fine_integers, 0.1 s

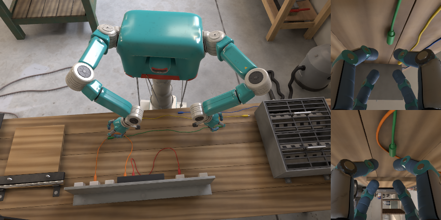R 447 -223 900, 10 -63 -77, 79 -42 44, 33, tips 0 -23 123, 23 0 123, 0 24 123, -24 0 123. L 362 333 903, -13 63 -77, -56 -69 -47, 33, tips 0 23 123, 23 0 123, 0 -23 123, -23 0 123. Base. Camera 911 71 2015, -48 -2 -88, -7 100 1
44671,-22301,90020,21966,11392,-2743,3333,0,-2308,12331,2280,0,12311,0,2365,12314,-2363,0,12320,36205,33299,90322,-23978,6791,4170,3323,0,2349,12338,2338,0,12333,0,-2314,12315,-2348,0,12319,0,0,0

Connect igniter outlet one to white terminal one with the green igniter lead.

44561,-22299,89174,22000,11371,-2718,3340,0,-2319,12332,2291,0,12307,0,2392,12323,-2331,0,12309,36191,33500,89686,-23972,6769,4186,3329,0,2345,12270,2349,0,12329,0,-2325,12277,-2383,0,12351,3,0,-1
